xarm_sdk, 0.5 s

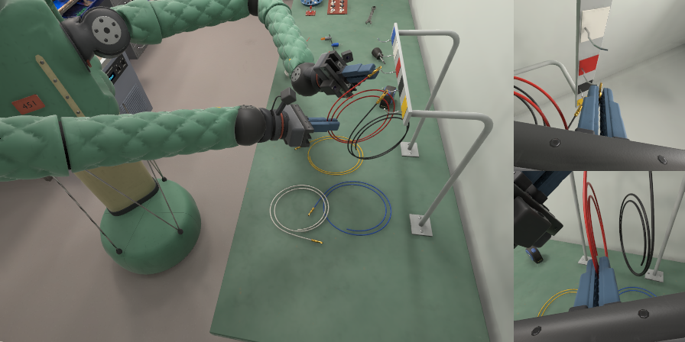R 768 527 258, 43 86 -26, 90 -40 16, 2. L 786 602 372, 86 2 51, -45 -43 78, 5. Camera 1102 114 764, -54 30 -79, 60 79 -11
right.set_servo_cartesian([767.6, 527.0, 257.6, 149.0, -72.3, 95.8])
right.set_gripper_position(19)
left.set_servo_cartesian([786.4, 601.9, 372.4, 56.6, -21.2, 105.0])
left.set_gripper_position(36)

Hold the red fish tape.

right.set_servo_cartesian([768.7, 527.0, 257.7, 149.1, -72.3, 95.7])
right.set_gripper_position(0)
left.set_servo_cartesian([787.8, 600.7, 372.2, 56.6, -21.1, 104.9])
left.set_gripper_position(0)
